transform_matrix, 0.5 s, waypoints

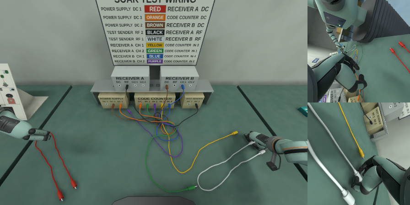R 397 -473 1, 13 -32 -94, 92 39 0, 3, tips 14 27 91, 15 49 92, 6 36 62. L 334 352 201, 32 -12 -94, 34 94 0, 8, tips 15 -25 90, 14 -55 92, 5 -36 62. Base. Head 0 39. Camera 150 0 554, 68 0 -73, 0 -100 0
right matrix: -0.369 0.920 0.135 0.397 0.863 0.392 -0.318 -0.473 -0.345 -0.001 -0.938 0.001; gripper: 0.003; thumb: 0.014 0.027 0.091; index: 0.015 0.049 0.092; middle: 0.006 0.036 0.062
left matrix: -0.882 0.342 0.324 0.334 0.320 0.940 -0.123 0.352 -0.347 -0.004 -0.938 0.201; gripper: 0.008; thumb: 0.015 -0.025 0.090; index: 0.014 -0.055 0.092; middle: 0.005 -0.036 0.062
base: 0.000 0.000 0.000
head: 0.000 0.681

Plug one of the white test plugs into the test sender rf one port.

right matrix: -0.369 0.920 0.135 0.397 0.863 0.392 -0.318 -0.473 -0.345 -0.001 -0.938 0.012; gripper: 0.000; thumb: 0.015 0.034 0.088; index: 0.016 0.043 0.089; middle: 0.006 0.036 0.057
left matrix: -0.882 0.342 0.324 0.334 0.320 0.940 -0.122 0.352 -0.346 -0.004 -0.938 0.201; gripper: 0.009; thumb: 0.014 -0.025 0.090; index: 0.014 -0.054 0.092; middle: 0.005 -0.037 0.062
